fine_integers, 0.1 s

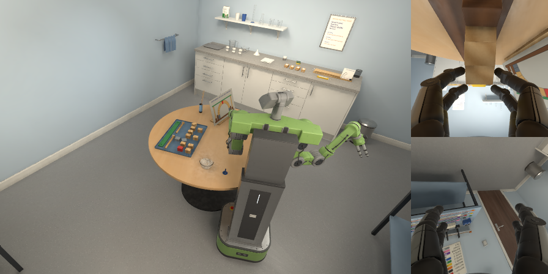R 267 -712 342, 24 -66 -71, 94 -3 34, 126, tips 18 -74 147, 18 74 147, -18 74 147, -18 -74 147. L 737 185 155, 78 -26 -56, 31 95 0, 53, tips 18 34 147, 18 -34 147, -18 -30 146, -18 31 146. Base. Camera -1183 252 1332, 79 11 -61, 18 -98 6
26719,-71205,34240,18184,15458,-3415,12610,1842,-7388,14666,1842,7367,14673,-1842,7367,14672,-1842,-7370,14671,73701,18497,15456,3444,21489,-1837,5252,1832,3428,14682,1842,-3424,14689,-1842,-3019,14571,-1842,3066,14598,0,0,0

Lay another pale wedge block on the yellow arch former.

26731,-71203,34239,18176,15451,-3417,12610,1842,-7381,14669,1842,7362,14675,-1842,7362,14674,-1842,-7362,14674,73700,18499,15452,3444,21491,-1837,5338,1832,3542,14682,1842,-3457,14690,-1842,-3356,14651,-1842,3401,14673,-5,8,2
